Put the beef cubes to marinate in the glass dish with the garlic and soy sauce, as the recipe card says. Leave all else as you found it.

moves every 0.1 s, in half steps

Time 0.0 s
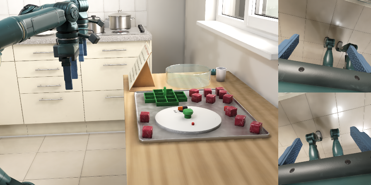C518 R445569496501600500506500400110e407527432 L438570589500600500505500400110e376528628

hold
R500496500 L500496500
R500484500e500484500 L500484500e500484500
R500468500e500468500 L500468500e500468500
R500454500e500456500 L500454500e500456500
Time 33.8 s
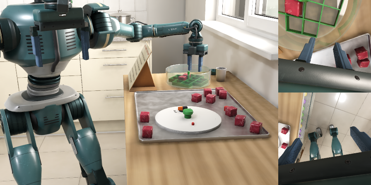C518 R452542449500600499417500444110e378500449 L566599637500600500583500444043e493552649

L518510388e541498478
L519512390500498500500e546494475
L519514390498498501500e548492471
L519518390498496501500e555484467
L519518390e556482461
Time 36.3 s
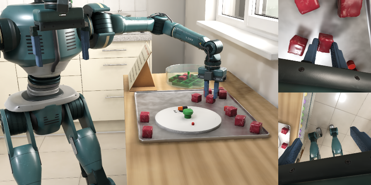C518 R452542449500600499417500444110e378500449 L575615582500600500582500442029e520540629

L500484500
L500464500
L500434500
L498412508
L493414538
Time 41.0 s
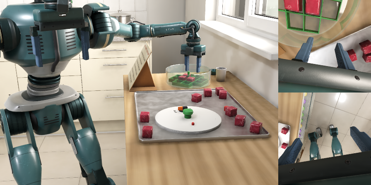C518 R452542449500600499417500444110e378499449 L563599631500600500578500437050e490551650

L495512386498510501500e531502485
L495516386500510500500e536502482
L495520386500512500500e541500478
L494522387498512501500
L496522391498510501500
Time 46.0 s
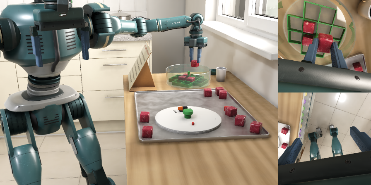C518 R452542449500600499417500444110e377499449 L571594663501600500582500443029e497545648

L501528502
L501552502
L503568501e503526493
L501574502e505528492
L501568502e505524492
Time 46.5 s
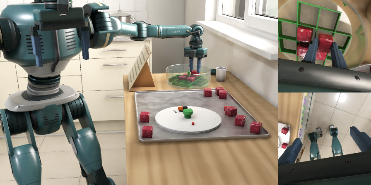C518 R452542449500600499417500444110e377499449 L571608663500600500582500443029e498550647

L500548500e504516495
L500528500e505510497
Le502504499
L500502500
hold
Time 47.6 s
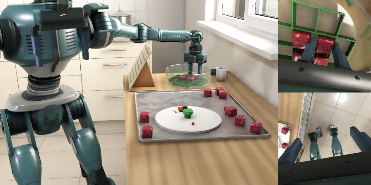C518 R452542449500600499417500444110e378500449 L571615663501600500582500443038e498552646

L500484500
L501468497
L503440491
L506424477500498500512e503478505
L516436447501494502500e508486497
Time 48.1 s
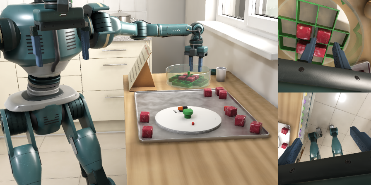C518 R452542449500600499417500444110e378499449 L572604661501600500582499443039e497548648

L524464420499488503500e520494490
L530484402498486501500e526498485
L532496398500486500500e529500482
L532502398500486500500e534496478
L531506397500484500500e539494475
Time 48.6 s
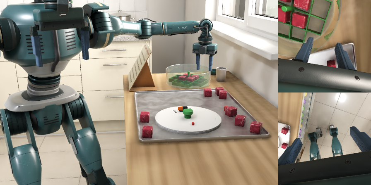C518 R452542449500600499417500444110e378499449 L579599637500600500588500453050e504547644

L531510397500484500500e541492471
L532514398500486500500e547488465
L532516398498486501500e544484462
L531520401498486501500e548476457
L529522405499486498500e546476456
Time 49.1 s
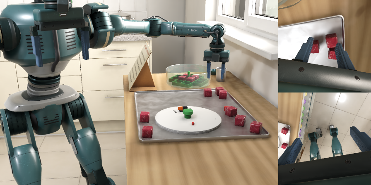C518 R452542449500600499417500444110e378499449 L587603610499600500594501466050e516543634

L526522412499488498500
L520516432499490498500
L514510455500494500500
L508506478
L503502493
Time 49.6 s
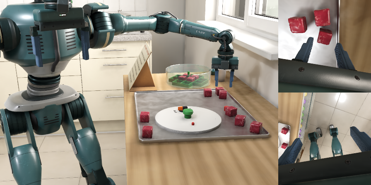C518 R452542449500600499417500444110e377499449 L591607595500600500596500473050e524538625

hold
hold
L499514503
L500530504500502500500
L500540504
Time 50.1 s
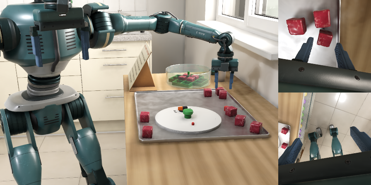C518 R452542449500600499417500444110e377499449 L591610595500600500596500472050e524538624

L500536500
L500522500
hold
hold
L500500500500500500479
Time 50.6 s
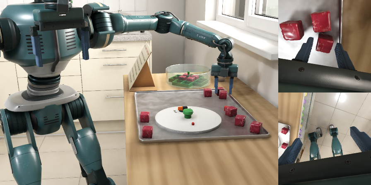C518 R452542449500600499417500444110e377499449 L591615595500600500596500472050e525537623

hold
hold
hold
L500498500500500500497
L500484500
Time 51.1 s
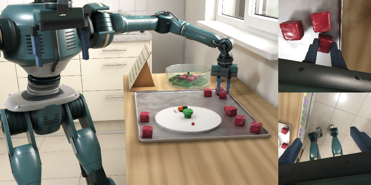C518 R452542449500600499417500444110e377499449 L591615595500600500596500472027e525537623

L500464500
L498434501
L494414506500502500500e485500524
L478416529500506500500
L460436557500512500500
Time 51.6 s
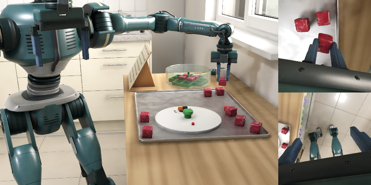C518 R452542449500600499417500444110e377499449 L590598598500600500595500470027e521538629

L446464578500514500500
L438488588501516502500
L436500592501518502500
L436502592500518500500e425524553
L436502592500518500500e425524546
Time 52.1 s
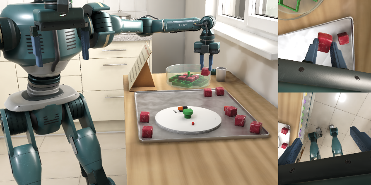C518 R452542449500600499417500444110e377499449 L576593618500600500591500458027e503545645

L434502590501518502500e428516540
L438502588501516502500e429508534
L442502583500516500500e435506528
L455500563500512500500e448504519
L469500541500508500500
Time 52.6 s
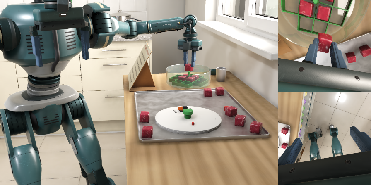C518 R452541449500600499417500444110e378499449 L559594642501600500583499444027e485548653

L486500519
hold
hold
L502512499
L502528499
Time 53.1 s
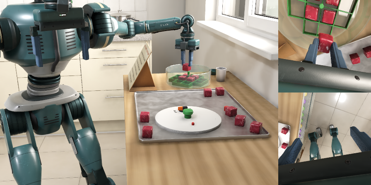C518 R452542449500600499417500444110e378499449 L557595644500600500582500443027e483548654

L502552499
L502570499e504522495
L502574499e503528493
L500566500500498500500e501524494
L500548500
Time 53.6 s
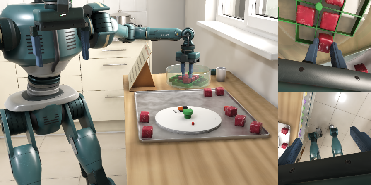C518 R452542449500600499417500444110e377500449 L558609644500600500582500443027e483553653

L500530500500500500500
L500512500
hold
hold
hold
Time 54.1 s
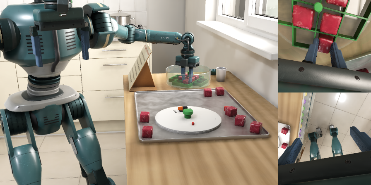C518 R452542449500600499417500444110e378500449 L557615644500600500582500443027e483554653

L500500500500500500511
hold
hold
hold
L500494500
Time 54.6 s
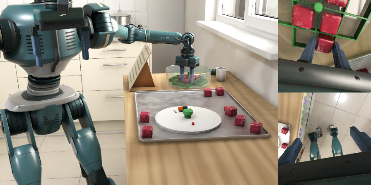C518 R452542449500600499417500444110e378500449 L557615644500600500582500443038e483554653

L500480500
L500454500
L501428497e502482503
L509426477500492500512e513486499
L525450446500478500500e532490491
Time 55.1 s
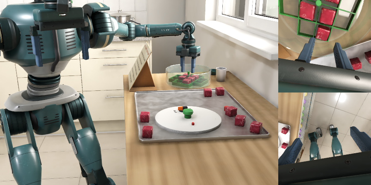C518 R452542449500600499417500444110e378499449 L559600641500600500584500446048e484551653

L537478421501468502500e555494481
L543496408501466502500e560498475
L542510406500464500500e561496473
L543518408500464500500e559496469
L541526412500464500500e561494465
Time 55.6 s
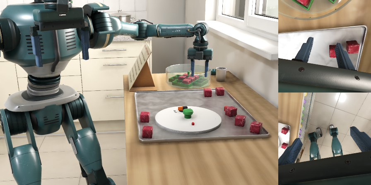C518 R452542449500600499417500444110e377499449 L570602617500600501597501476050e499549647

L539530413499466498500e555494464
L532526427499472498500
L522518450497482499500
L513510472498490501500
L505504490500496500500
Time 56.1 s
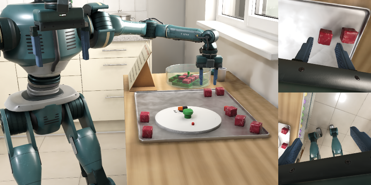C518 R452542449500600499417500444110e377499449 L576607603499600500600501494050e510547639

hold
hold
hold
L501516502500498500500
L500532504500496500500
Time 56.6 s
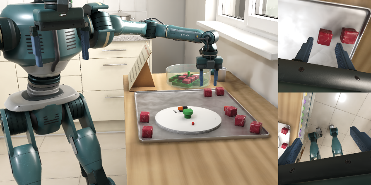C518 R452542449500600499417500444110e377499449 L576609603500600500600500495050e510546639

L500540504
L501536502e499508498
L500522500e499510498
Le500504500
hold
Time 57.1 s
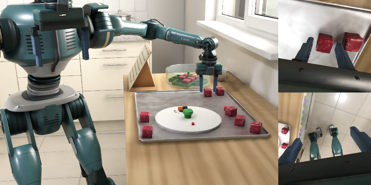C518 R452542449500600499417500444110e377499449 L576615604500600500600500496050e511547638

L500500500500500500479
hold
hold
hold
hold
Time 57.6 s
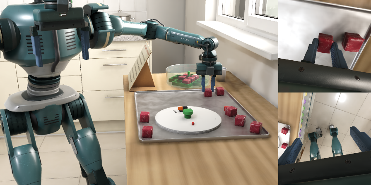C518 R452542449500600499417500444110e378500449 L576615604500600500600500496030e511547638

L500500500500500500497
hold
hold
L500498500
L500486500
L500468500
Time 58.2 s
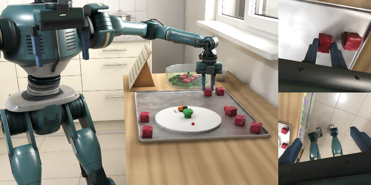C518 R452542449500600499417500444110e378500449 L576613604500600500600500496028e511547639

L500440500
L496418505500502500500
L483416525500508500500e479506516
L469430551500516500500e460518526
L457458573500524500500e448518534
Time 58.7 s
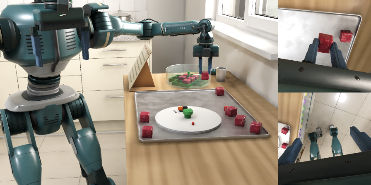C518 R452541449500600499417500444110e378499449 L572594611501600500599499488028e506548642

L447486584500530500500e435502542
L444500591501532502500e427496542
L444500591500532500500
L446500590500530500500
L446502590500530500500e429478530
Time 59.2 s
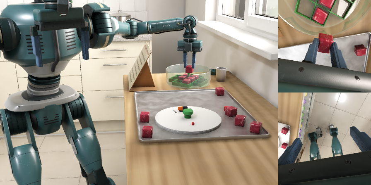C518 R452542449500600499417500444110e378499449 L557594634500600500592500461028e487548653

L447500587500530500500
L450500580501528502500
L462500563501522502500
L476500540500514500500
L489500519500508500500
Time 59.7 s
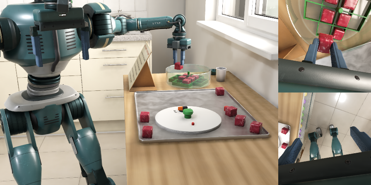C518 R452542449500600499417500444110e377499449 L548594650500600500583500444028e473544657

hold
hold
hold
hold
hold
hold
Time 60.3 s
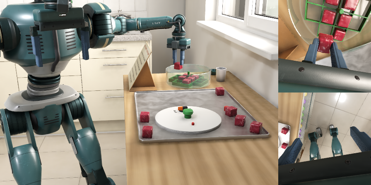C518 R452542449500600499417500444110e377499449 L547594651500600500582500443028e473544657

L500512500e499514498
L500528500
L500552500
L501570502
L501574502e500526496
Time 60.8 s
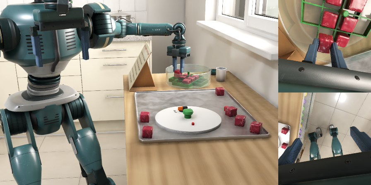C518 R452542449500600499417500444110e377499449 L547606651500600500582500443028e473548656

L500568500e501528494
L500548500
L500528500
L500512500
hold
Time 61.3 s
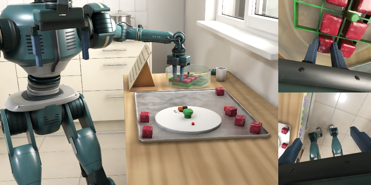C518 R452542449500600499417500444110e378499449 L547615651500600500582500443028e473552656

hold
L500500500500500500510
hold
hold
hold
L500492500
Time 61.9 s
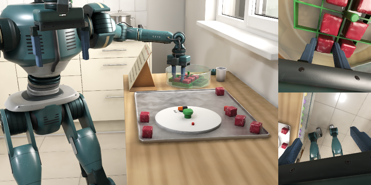C518 R452542449500600499417500444110e378499449 L547615651500600500582500443038e473552656

L500476500
L502450499e499486503
L506422494500498500500e502480503
L523424476500490500512
L550454449500478500500
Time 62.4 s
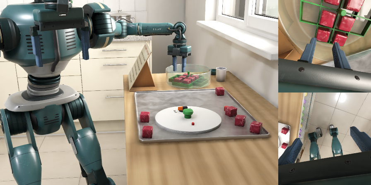C518 R452542449500600499417500444110e378499449 L549601649500600500584500445040e475548656

L570482428500468500500e576494482
L578498421500466500500e585500473
L578504421500466500500e588498467
L578508421500466500500e587496461
L578514421500466500500e583492456
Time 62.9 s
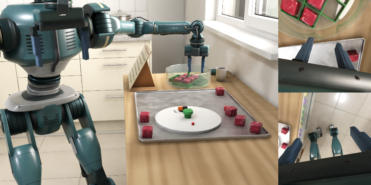C518 R452542449500600499417500444110e377499449 L569600629500600500596500472050e496546649

L576520422500466500500e582490450
L575522425500466500500
L574524426499468498500
L561524439499472498500
L544518457500480500500
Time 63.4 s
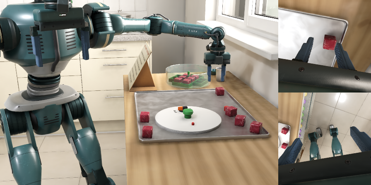C518 R452542449500600499417500444110e377499449 L588606610500600500600500501050e517541633

L525510476500490500500
L510504489499496498500
hold
L498500501
hold
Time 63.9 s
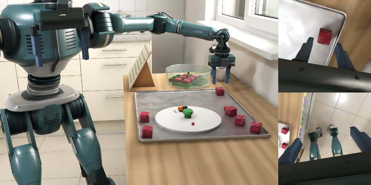C518 R452542449500600499417500444110e377499449 L591607607500600500600500507050e520539630

L501508502
L501524502
L501536502
L501538502
L498530501
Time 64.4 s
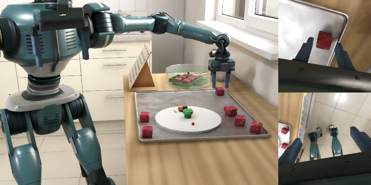C518 R452542449500600499417500444110e377499449 L591612607500600500600500506050e521539628

hold
L500504500
hold
L500500500502500499479
hold
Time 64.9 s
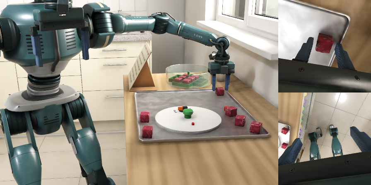C518 R452542449500600499417500444110e377499449 L591615607500600500600500506049e522539628

hold
hold
hold
hold
L500492500
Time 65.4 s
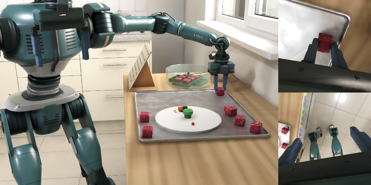C518 R452542449500600499417500444110e377499449 L591615607500600500600499506029e522539628

L500478500
L500454500
L498428501
L495414515498504501500
L491420541498512501500e483512521
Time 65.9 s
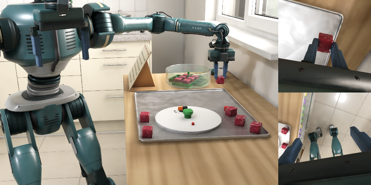C518 R452542449500600499417500444110e377499449 L590599610500600500600500504029e519539631

L485444572501522502500e474518526
L479474592501528502500
L477494601500530500500
L476502603500530500500
L477502605502532499500e470510524
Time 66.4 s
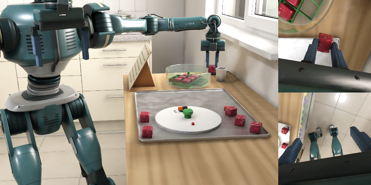C518 R452542449500600499417500444110e378499449 L585594634500600500598500479029e511542639

L478500602502532499500e474510519
L478500602500532500500
L478500602500532500500
L478502602502530499500
L479502597502530499500
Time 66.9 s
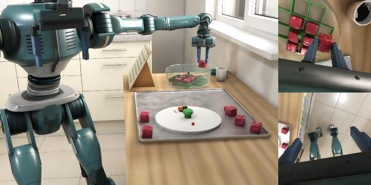C518 R452542449500600499417500444110e377499449 L579594661500600500588500453029e506542643

L481500581500526500500
L489500557500518500500
L495500532502510499500
hold
hold
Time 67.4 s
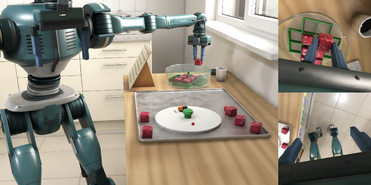C518 R452542449500600499417500444110e377499449 L577594672500600500582500443029e508540642

hold
L500512500
L501528502
L499552503e507526493
L501568502e510532489
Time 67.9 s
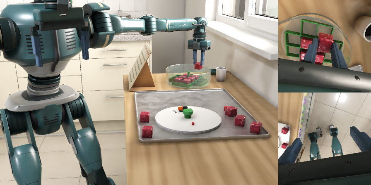C518 R452541449500600499417500444110e377499449 L577601672500600500582500443029e509543641

L501574502e510530486
L501566502e514526484
L500546500
L500526500
L500512500
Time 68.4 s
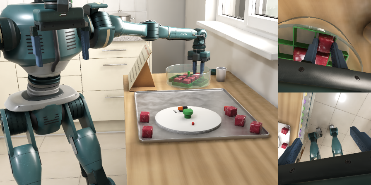C518 R452542449500600499417500444110e377499449 L577614673500600500582500443029e511549638

hold
hold
hold
L498500501500500500509
hold
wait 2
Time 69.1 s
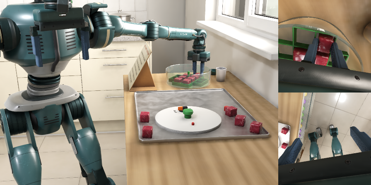C518 R452542449500600499417500444110e377499449 L577614673500600500582500443029e511549638

hold
hold
L500492500
L500478500
L501452497
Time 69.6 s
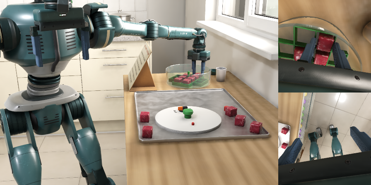C518 R452542449500600499417500444110e378499449 L577613673500600500582500443038e511548638

L501426494
L502426470500500500512
L506452432501498502500e474496522
L507478405e475510516
L510494394500496500500e485510510
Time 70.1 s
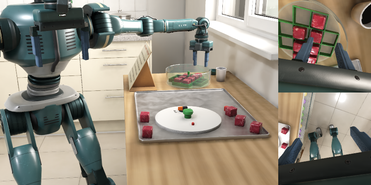C518 R452542449500600499417500444110e378500449 L578599660500600501582500443050e505545644

L509500392e495506503
L508502390498496501500e502508496
L509500389e511504491
L510502391498496501500e517500486
L510504391e524498482
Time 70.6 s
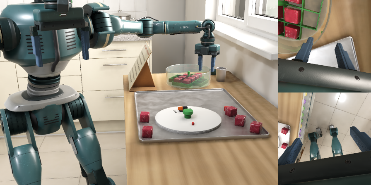C518 R452542449500600499417500444110e378499449 L580599635500600501584500446050e506546643

L510504391500498500500e531494478
L509504392500496500500e530492476
L509506392
L510508394497496499500
L510508394
